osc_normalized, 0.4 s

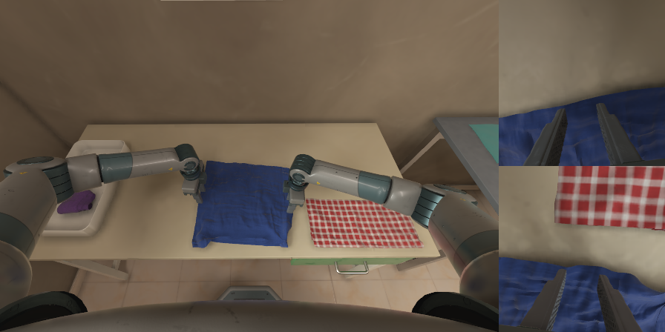R 505 -165 840, 0 0 -100, -100 9 0, 45. L 546 203 840, 0 0 -100, 100 -9 0, 43. Base. Head 0 55. Camera 129 0 1651, 57 0 -82, 0 -100 0

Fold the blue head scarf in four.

[-0.004, -0.005, -0.062, 0.000, 0.000, 0.000, 0.30, 0.003, 0.001, -0.061, 0.000, 0.000, 0.000, 0.33, 0.000, 0.000, 0.000, 0.000, 0.000]
